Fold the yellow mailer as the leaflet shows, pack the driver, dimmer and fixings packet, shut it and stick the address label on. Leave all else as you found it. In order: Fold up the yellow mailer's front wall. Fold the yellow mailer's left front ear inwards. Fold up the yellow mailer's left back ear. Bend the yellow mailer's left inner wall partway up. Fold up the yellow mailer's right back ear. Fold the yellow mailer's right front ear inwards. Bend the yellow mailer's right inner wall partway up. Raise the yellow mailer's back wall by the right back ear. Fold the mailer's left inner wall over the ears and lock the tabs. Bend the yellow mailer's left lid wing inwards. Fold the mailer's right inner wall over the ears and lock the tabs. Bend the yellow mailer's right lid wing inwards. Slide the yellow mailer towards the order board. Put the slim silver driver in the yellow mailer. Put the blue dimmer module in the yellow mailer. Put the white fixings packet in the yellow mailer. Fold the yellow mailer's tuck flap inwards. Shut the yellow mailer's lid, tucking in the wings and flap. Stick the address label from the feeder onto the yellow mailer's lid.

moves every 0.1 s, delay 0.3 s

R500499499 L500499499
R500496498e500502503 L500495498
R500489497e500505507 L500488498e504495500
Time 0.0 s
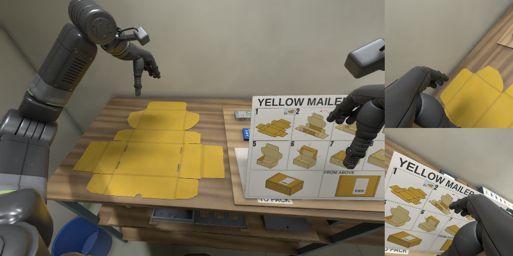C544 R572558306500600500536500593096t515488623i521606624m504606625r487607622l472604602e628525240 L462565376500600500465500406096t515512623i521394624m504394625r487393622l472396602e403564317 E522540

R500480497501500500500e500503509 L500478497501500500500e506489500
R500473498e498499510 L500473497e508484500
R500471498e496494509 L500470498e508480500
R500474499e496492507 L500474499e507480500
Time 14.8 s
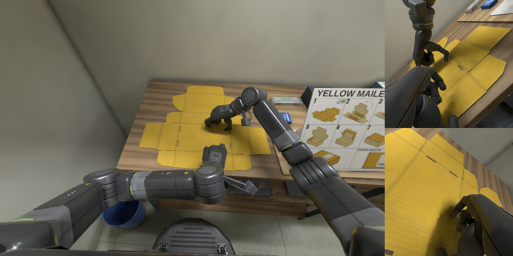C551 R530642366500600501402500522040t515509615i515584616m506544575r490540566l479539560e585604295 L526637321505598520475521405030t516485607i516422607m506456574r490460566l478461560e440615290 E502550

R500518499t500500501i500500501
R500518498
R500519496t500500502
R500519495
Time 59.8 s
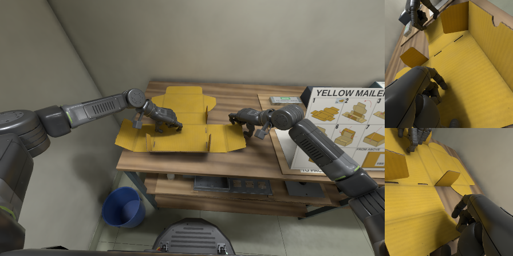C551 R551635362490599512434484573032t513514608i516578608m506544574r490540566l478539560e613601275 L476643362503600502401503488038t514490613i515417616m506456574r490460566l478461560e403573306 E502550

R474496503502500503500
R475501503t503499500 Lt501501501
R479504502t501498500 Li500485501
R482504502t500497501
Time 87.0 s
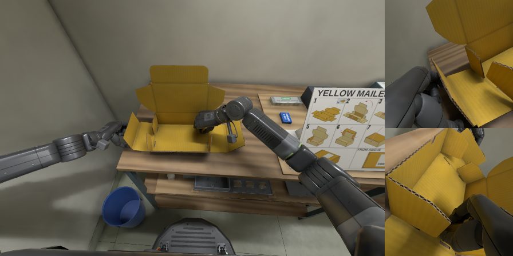C551 R514640360498597526400496507000t516540624i519553626m505551624r487550620l473552609e591603294 L437637350538590521488528405038t515490624i515416626m506457574r490460566l478461560e371569261 E502550

L511493497509487498500
L512490499506489499500
L514485501502495501500i501502499
L517482502499500504500t500499500i501499499
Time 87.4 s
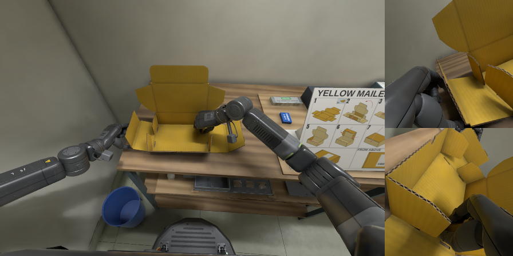C551 R514640360498597526400496507000t516540624i519553626m505551624r487550620l473552609e591603294 L439636349539583541498545411039t515490624i514415626m506457574r490460566l478461560e373579253 E502550

L522481502498504505500t502494500i501505500m500500499r500500499l501500499
L524482501498505504500t502490500i501509500m500500497r500500497l501500497
L517489501t502493500i501507500
Lt502499500i501503500m500500497r500500497l501500497
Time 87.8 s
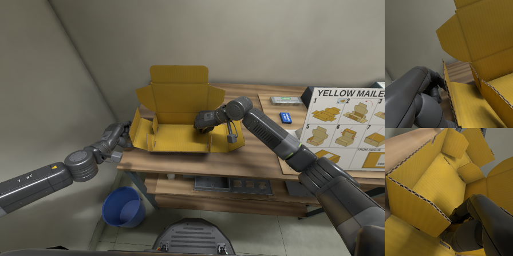C551 R514640361498597526400496507000t516540624i519553626m505551624r487550620l473552609e591603294 L443630349534581548506549413038t513490624i515416625m506457574r490460566l478461560e374582253 E502550

Lt501503500i500499500m500500497r500500497l500500497
L502501502t501504500i500498500m500500497r500499498l500499498
Lm500500499
Lt501503500i500498500m500500501r500499501l500500501
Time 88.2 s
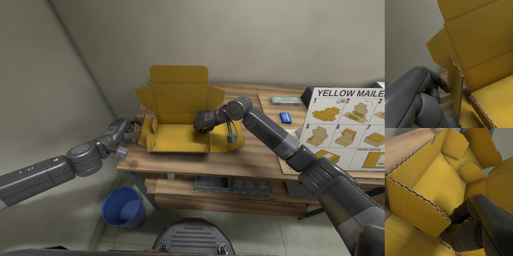C551 R514640360498597526400496507000t516540624i519553626m505551624r487550620l473552609e591603294 L449625348533583545500548412029t514483624i515421625m506457571r490460563l479461557e374581257 E502550

Li500498500m500500502r500500502l500500502
Lm500500502
Lt501502500m500500502r500500502l500500502
Li500499500m500500502
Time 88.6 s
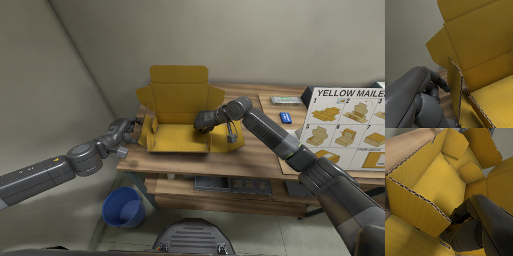C551 R514640360498597526400496507000t516540624i519553626m505551624r487550620l473552609e591603294 L449625348533583545500548412033t514486624i515420625m506457569r490459561l479460555e374581257 E502550

L501500502498500500500
L504500503494498501500i500499500
L506500504488496502500m500500501r500501501
L509500505484495502500
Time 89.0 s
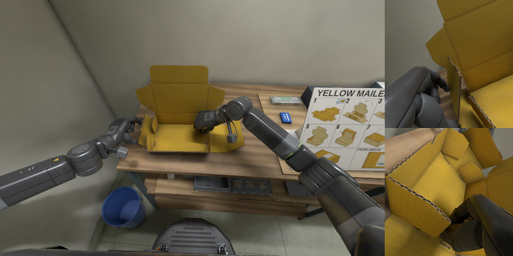C551 R514640360498597526400496507000t516540624i519553626m505551624r487550620l473552609e591603294 L449625348533583545500547412035t514488624i515419625m506457572r490459564l478461558e374581257 E502550

L509501505483494502500
L509501505483494502500
L508501505483495502500l501500501e510500525
L510501504486499502500t501500500i500499500m500500501r500500501l500500501
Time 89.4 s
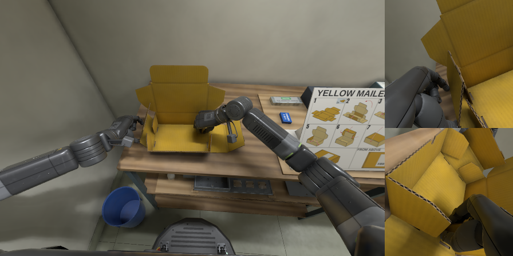C551 R514640361498597526400496507000t516540624i519553626m505551624r487550620l473552609e591603294 L451626349530589535504535406037t514489624i515417625m506457573r490460565l478461558e375581262 E502550

L512500504489503502500l500500501
L514501504490506502500t502501501
L513501503491507503500
L508501493494510502500
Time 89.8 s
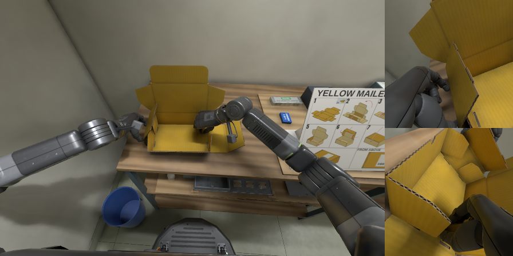C551 R514640360498597526400496507000t516540624i519553626m505551624r487550620l473552609e591603294 L455626349526595514508512401037t514489624i515417625m506457574r490460565l479461559e379582271 E502550

L501501479498513501500t503501500
L499501464501506500500
L502502457502496500500t500500499
L505502469503487500500t499500500i501502501
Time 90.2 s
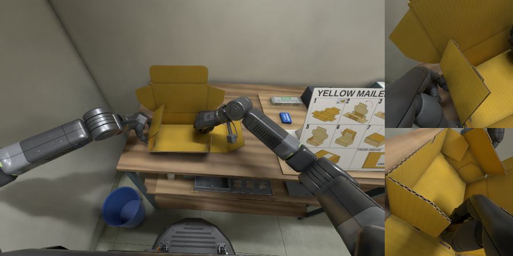C551 R513640360498597526400496507000t516540624i519553626m505551624r487550620l473552609e591603294 L458627347524597501496502400039t515490625i514416625m506457574r490460566l478461559e381581277 E502550

L507501487502483500500
L507501499502482500500i502502500
L508501503502481500500i502502500e517520514
L506500517501485500500
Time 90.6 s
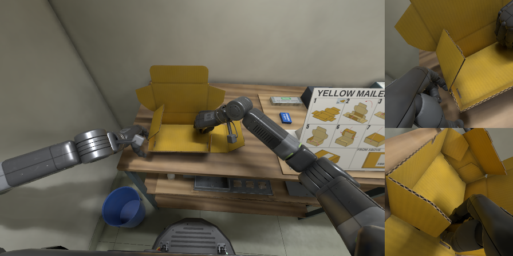C551 R514640361498597526400496507000t516540624i519553626m505551624r487550620l473552609e591603294 L459627333524597506503506400039t515490624i514415625m506457574r490460566l478461559e377580269 E502550

L505499532499491500500i501502500
L503499535498497500500
L502499528498500500500t500499500
L502499517499502500500t500498500i501499500
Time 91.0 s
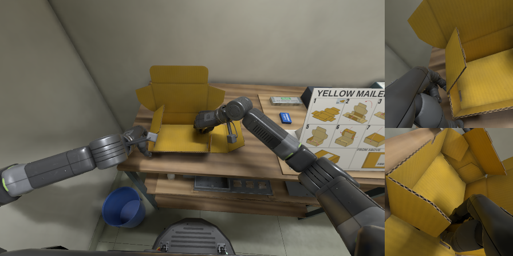C551 R514640361498597526400496507000t516540624i519553626m505551624r487550620l473552609e591603294 L461627336521597513525507403038t515491625i515418626m506457574r490460566l478461559e383588274 E502550

L503499509500504499500t500497500i501498500
L501499500500508499500t501496500
L499499494499512499500t501495500i502497501
L498499496499516499500
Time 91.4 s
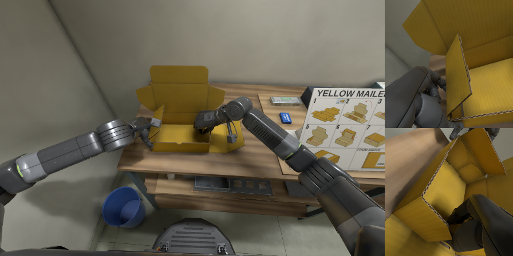C551 R514640361498597526400496507000t516540624i519553626m505551624r487550620l473552609e591603294 L461627344521597510524505403040t514493624i515419625m506457574r490460566l478461559e387589279 E502550

L497499501499518499500t500499500
L496499505499519500500t499501500i502504500
L497499506499518500500t500501500i503505500
L500499513499512500500t500501500i503505500
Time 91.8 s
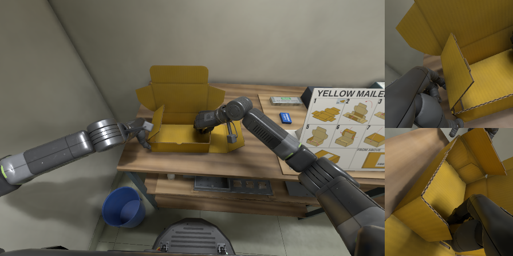C551 R514640360498597526400496507000t516540624i519553626m505551624r487550620l473552609e591603294 L460627342523597505508503400039t515489624i514412626m506457574r490460566l478461559e383585276 E502550

L502499520498504499500i502505500
L505499521498495499500i502502500
L506498517499488499500i502497500
L505497509506487500500i501495500
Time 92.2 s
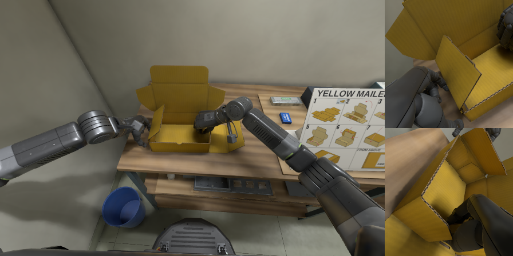C551 R514640361498597526400496507000t516540624i519553626m505551624r487550620l473552609e591603294 L458627345523597499489502401036t515489624i515420625m506457574r490460566l478461559e380580274 E502550

L502496503513489501500i501494500e501507495
L500494499517490502500i501494500
L500495498517491502500i500496500
L501496500512494501500t504498500i499499500
